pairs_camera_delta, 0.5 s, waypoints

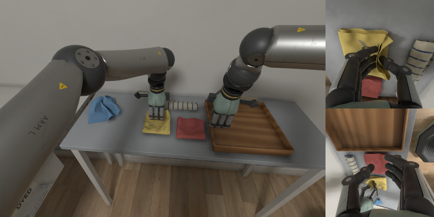R 198 36 595, -3 56 83, -10 82 -56, 24, tips 0 -22 145, 23 20 147, 0 20 147, -23 20 147. L -25 32 754, -1 75 66, 10 -66 75, 0, tips 0 7 142, 23 -12 147, 0 -11 147, -23 -11 146. Base. Camera 551, 0 -76 -66

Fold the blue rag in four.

R: position x=+0 y=+0 z=+0 grip=+1 thumb thumb_x=+0 thumb_y=+0 thumb_z=+0 index index_x=+0 index_y=+0 index_z=+0 middle middle_x=+0 middle_y=+1 middle_z=-1 ring ring_x=+0 ring_y=+0 ring_z=+0 | L: position x=+1 y=-9 z=+8 rotation rx=+3.7 ry=+0.4 rz=-0.4 grip=+24 thumb thumb_x=+0 thumb_y=+16 thumb_z=+2 index index_x=+0 index_y=-8 index_z=+0 middle middle_x=+0 middle_y=-9 middle_z=+0 ring ring_x=+0 ring_y=-8 ring_z=+0 | base forward=+0 left=+0 turn_left=+0.0
